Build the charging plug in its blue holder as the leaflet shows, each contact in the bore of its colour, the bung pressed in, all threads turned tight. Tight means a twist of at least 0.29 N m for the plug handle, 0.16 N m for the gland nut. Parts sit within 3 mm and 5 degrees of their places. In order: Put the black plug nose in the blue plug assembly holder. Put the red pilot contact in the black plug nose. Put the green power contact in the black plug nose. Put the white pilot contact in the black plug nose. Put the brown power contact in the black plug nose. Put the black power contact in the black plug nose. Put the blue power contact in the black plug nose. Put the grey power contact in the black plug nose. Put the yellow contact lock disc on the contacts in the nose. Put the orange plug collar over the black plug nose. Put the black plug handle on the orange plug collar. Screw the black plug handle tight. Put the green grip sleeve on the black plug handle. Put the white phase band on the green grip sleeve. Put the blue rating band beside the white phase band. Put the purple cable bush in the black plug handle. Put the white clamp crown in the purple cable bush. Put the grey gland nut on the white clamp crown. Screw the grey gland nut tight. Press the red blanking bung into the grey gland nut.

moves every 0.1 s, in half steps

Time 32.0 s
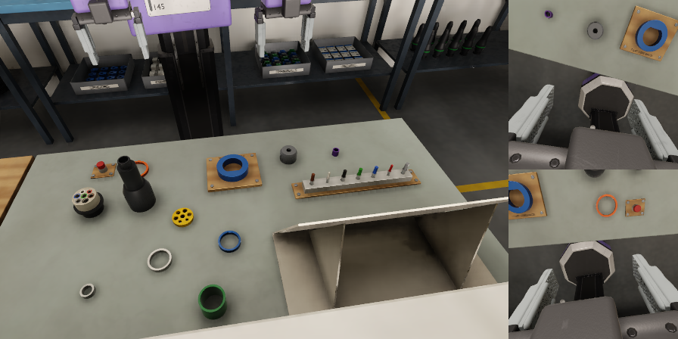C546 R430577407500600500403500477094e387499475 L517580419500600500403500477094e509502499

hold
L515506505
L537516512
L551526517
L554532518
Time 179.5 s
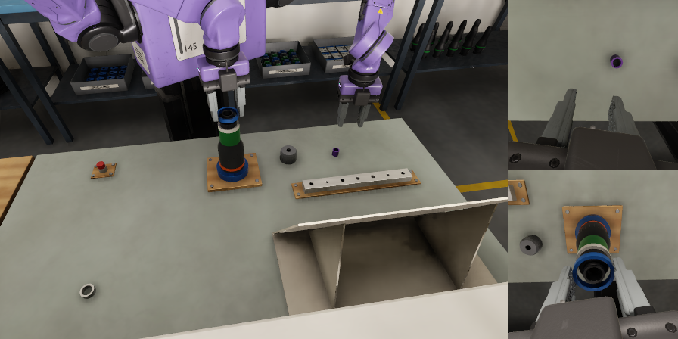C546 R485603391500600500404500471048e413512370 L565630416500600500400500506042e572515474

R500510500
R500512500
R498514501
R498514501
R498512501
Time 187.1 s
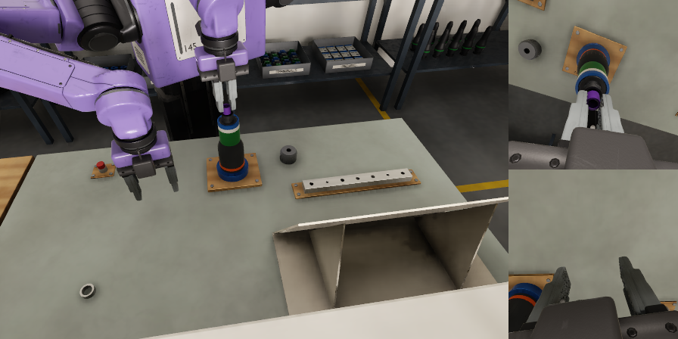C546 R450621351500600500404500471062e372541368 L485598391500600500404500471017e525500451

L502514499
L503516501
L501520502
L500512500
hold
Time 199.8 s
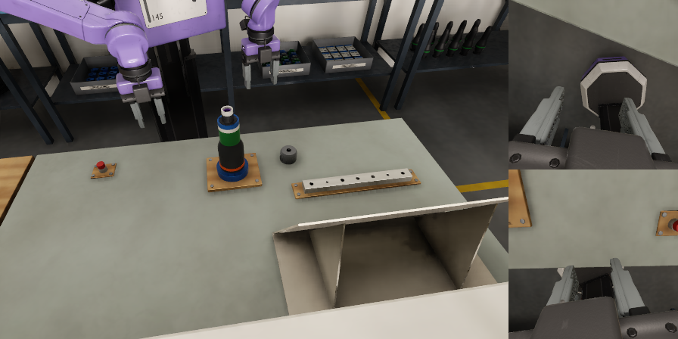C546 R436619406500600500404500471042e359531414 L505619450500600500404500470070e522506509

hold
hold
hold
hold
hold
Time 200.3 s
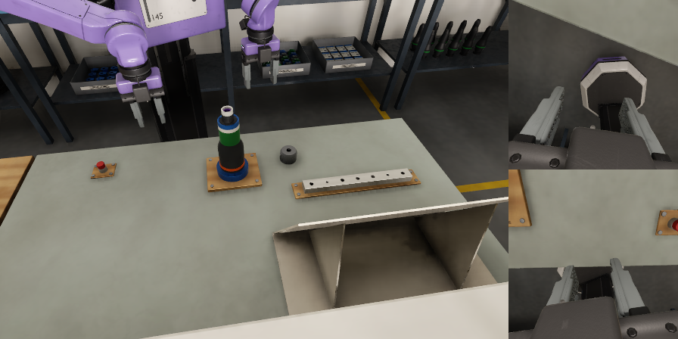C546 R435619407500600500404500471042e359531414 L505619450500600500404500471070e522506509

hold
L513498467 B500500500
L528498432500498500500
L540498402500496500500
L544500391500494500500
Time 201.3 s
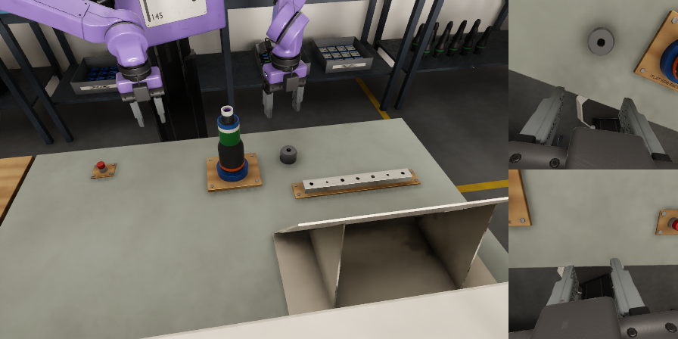C546 R435619407500600500404500471042e359531414 L519620417500600501406500466070e524526488

L533572417497496499500
L521584447
L511578472497498499500
L503552490
L501524497
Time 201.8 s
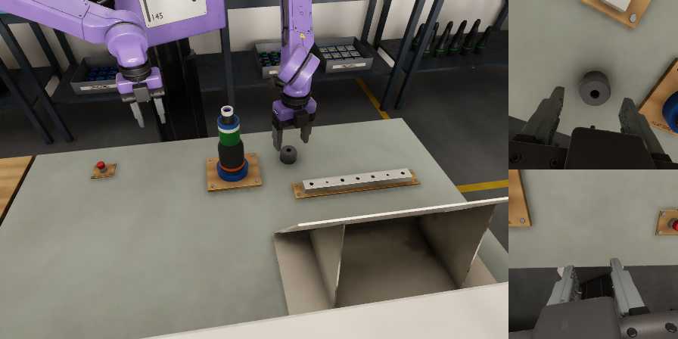C546 R435619407500600500404500471042e359531414 L524637403500600501407500463070e521544477

hold
hold
hold
L498522501
L496544501
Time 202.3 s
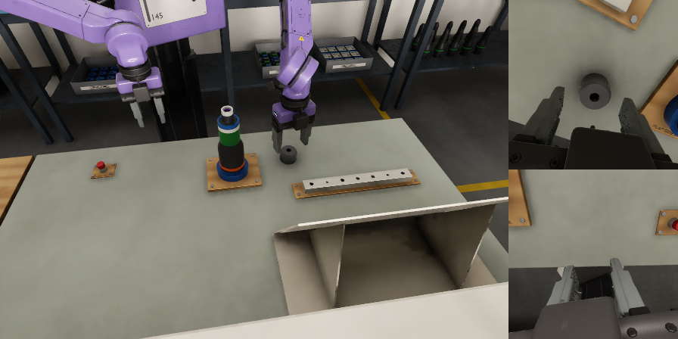C546 R435619407500600500404500471042e359531414 L524639403500600500407500463070e521545477

L494556502
L498548501
L500530500
hold
hold
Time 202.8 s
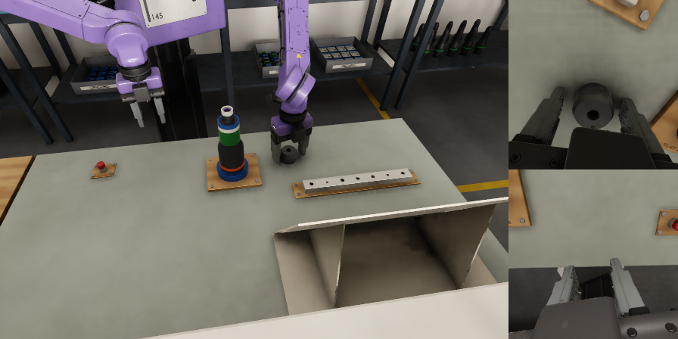C546 R435619407500600500404500471042e359531414 L524648403500600500407500463070e520550475

hold
L500500500500500500460
L500500500500500500460
L500500500500500500460
L500500500500500500490
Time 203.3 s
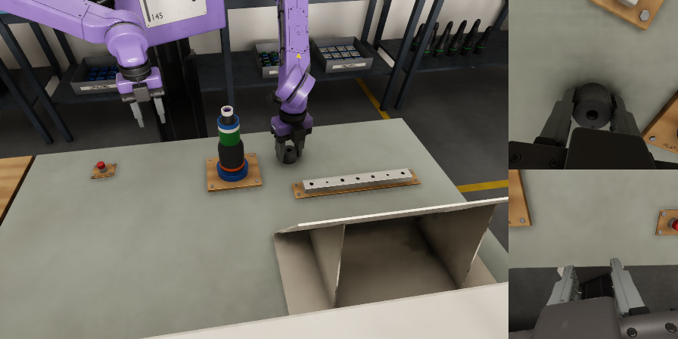C546 R435619407500600500404500471042e359531414 L524648403500600500407500463045e520550475

L500500500500500500490e508506503
L498500501500500500490e517512506
Le525518510
Le531524514
Le534532515
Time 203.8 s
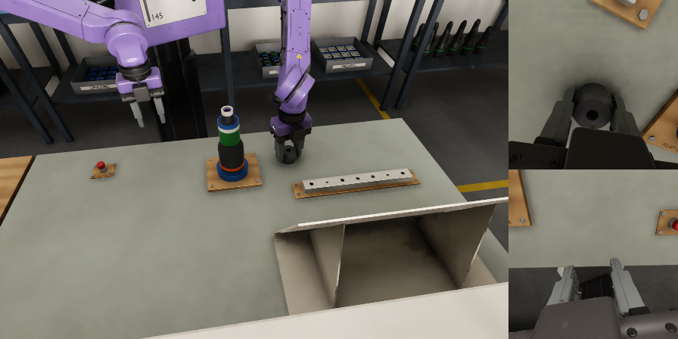C546 R435619407500600500404500471042e359531414 L524648403500600500407500463045e524553477

L502496499500498500500e532532518
L500466500500488500500e523500517
L497430499500476500500
L492392497500456500500
L483376496500438500500
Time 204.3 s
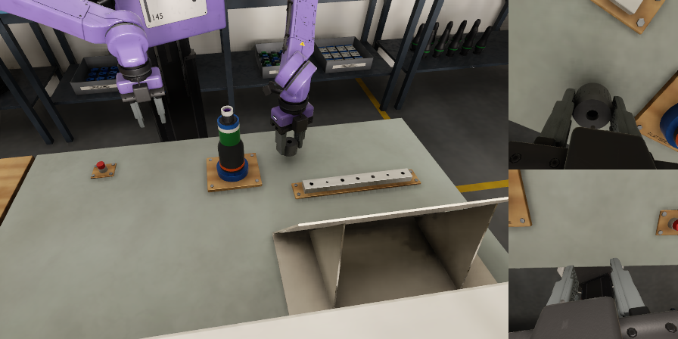C546 R435619407500600500404500471042e359531414 L523637403500600500413500450045e529550480

L472370494500424500500e478418510
L462372489501416502500e468426506
L451376484501412502500e455434500
L442380481501410502500e442438494
L429388478500410500500e434450489
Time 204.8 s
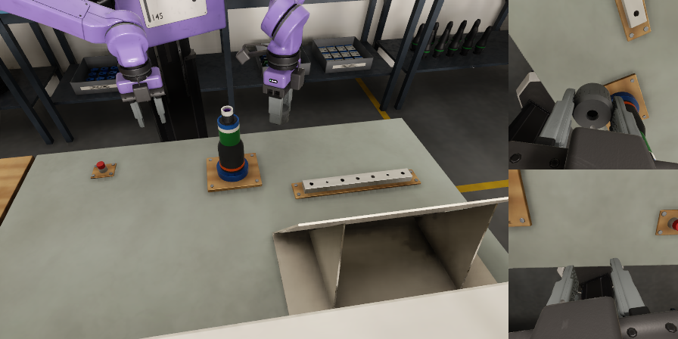C546 R435619407500600500404500471042e359531414 L515609400500600499462500408045e520533481

L420396475500410500500
L410408470501414502500
L402418467501418502500
L400444467501430502500
L407472469500442500500
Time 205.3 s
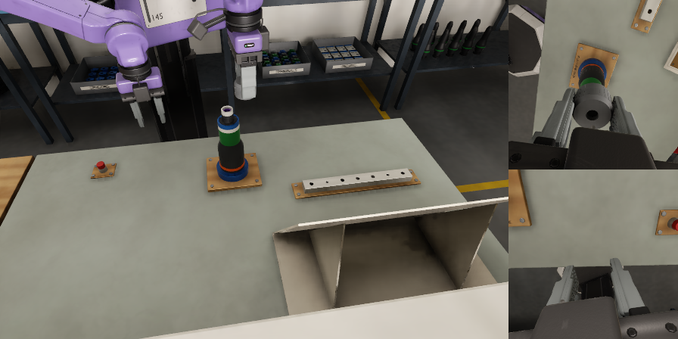C546 R435619407500600500404500471042e359531414 L494588393500600500527500404045e502528477

L436514479500462500500
L469544491500480500500
L495546498
hold
hold
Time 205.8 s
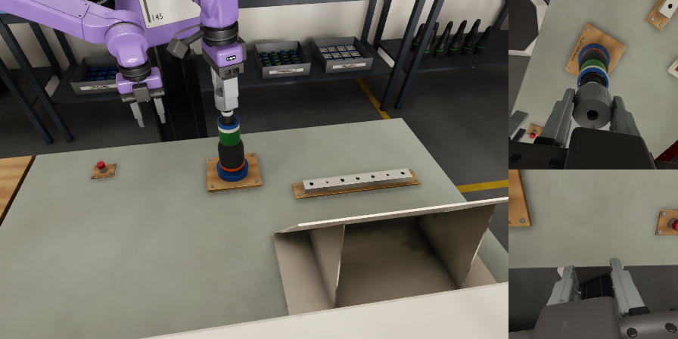C546 R435619407500600500404500471042e358531414 L486594390500600500543500410045e495533474

hold
hold
L500500500
L501504502
L501508502
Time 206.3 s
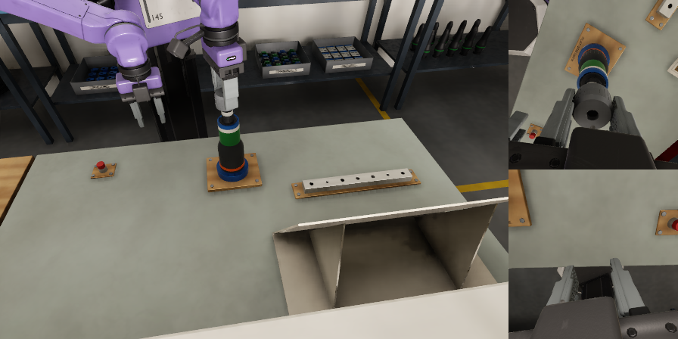C546 R435619407500600500404500471042e358531414 L486594391500600500543500410045e496532474

L501512502
L501512502
L501514502
L500512500
L500514500
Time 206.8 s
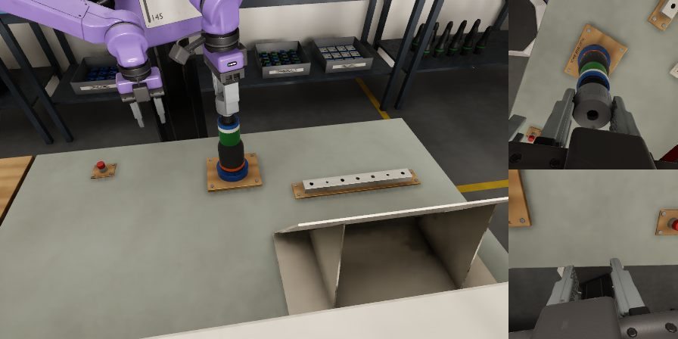C546 R435619407500600500404500471042e358531414 L486597391500600500543500410045e496533474

L498514501
L499514503e508502499
L500512500
L500512500
L500514500
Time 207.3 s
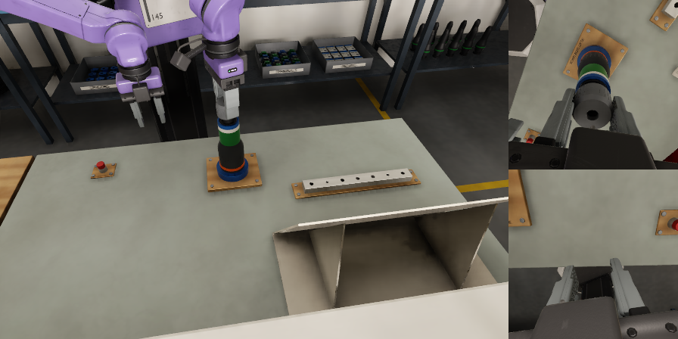C546 R435619407500600500404500471042e359531414 L486600391500600500543500410045e497534473

L500514500
L500512500
hold
hold
L501502502
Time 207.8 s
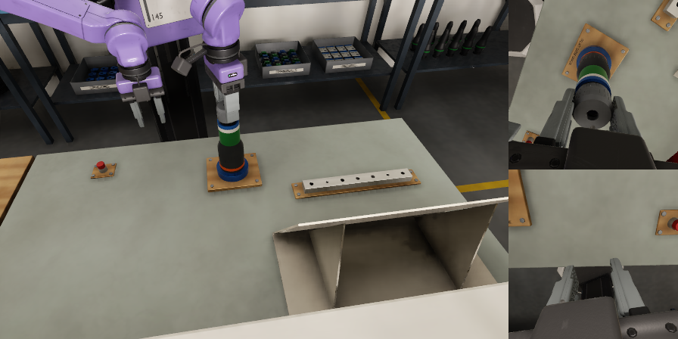C546 R435619407500600500404500471042e359531414 L486602391500600500543500410045e497534473

L500502500500506500500
L500502500500542500500
L500502500500584500500
L501502502500612500500
L501502502500620500500e525514497
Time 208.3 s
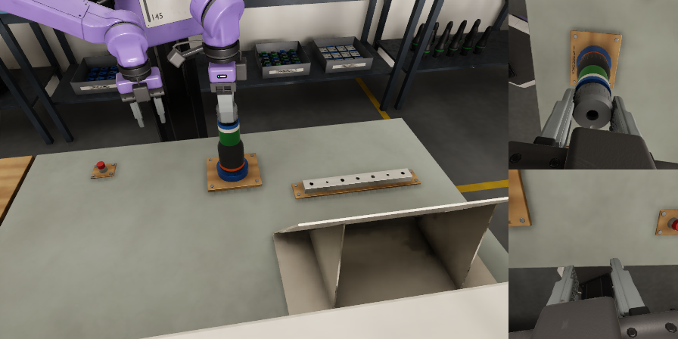C546 R435619407500600500404500471042e359531414 L486602391500600500493500400045e498535473

L501502502500622500500
L500502500500624500500
L500502500500624500500
L500502500502622499500
L501502502502622499500e518520497
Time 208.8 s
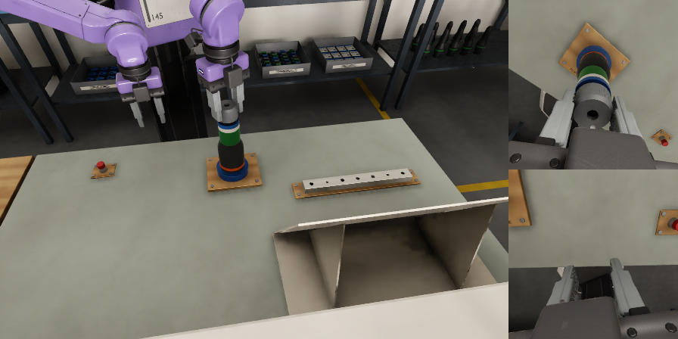C546 R435619407500600500404500471042e359531414 L486602391500600499414500449045e503538473

L501502502502622499500
L501502502500622500500
L501502502502622499500
L501502502502622499500e512522498
L501502502502622499500
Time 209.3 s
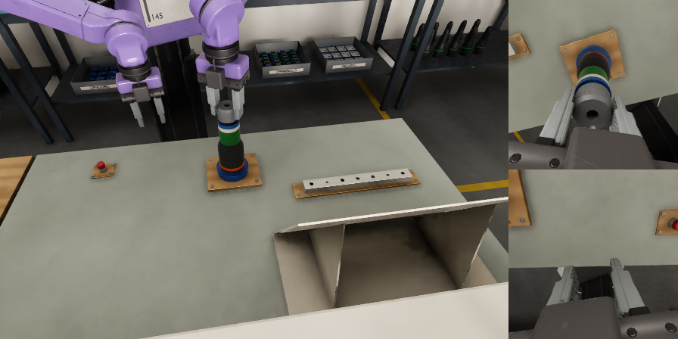C546 R435619407500600500404500471042e359531414 L485602391500600499410500543045e506542472

L501502502502622499500
L501502502502622499500e510524498
L501502504500622500500
L503502501500620500500
L503502501500620500500
